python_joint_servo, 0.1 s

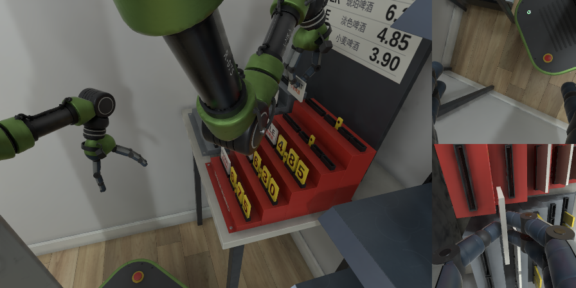R joints -4 26 106 -25 -103 -146, 599 -221 256, -6 6 -100, -75 66 9, 0, tips 0 -9 145, 12 8 146, -12 7 147. L joints 3 -29 114 2 -110 -40, 240 164 -27, 14 -44 -89, -83 43 -35, 126, tips 0 75 145, 12 -74 147, -12 -74 147. Torso joints 669. Base. Camera -69 -391 549, 65 43 -62, 55 -83 1
right.servo_j([-0.068, 0.446, 1.842, -0.429, -1.802, -2.552])
right.gripper.move(0.000)
right.move_thumb(0.000, -0.009, 0.145)
right.move_index(0.012, 0.008, 0.146)
right.move_middle(-0.012, 0.007, 0.147)
left.servo_j([0.060, -0.510, 1.987, 0.036, -1.921, -0.703])
left.gripper.move(0.126)
left.move_thumb(0.000, 0.075, 0.145)
left.move_index(0.012, -0.074, 0.147)
left.move_middle(-0.012, -0.074, 0.147)
torso.move(0.669)
base.move(0.000, 0.000, 0.000)

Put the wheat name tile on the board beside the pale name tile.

right.servo_j([-0.027, 0.316, 1.967, -0.405, -1.802, -2.584])
right.move_thumb(0.000, 0.005, 0.139)
right.move_index(0.012, -0.002, 0.142)
right.move_middle(-0.012, -0.004, 0.141)
left.servo_j([0.059, -0.509, 1.985, 0.036, -1.922, -0.702])
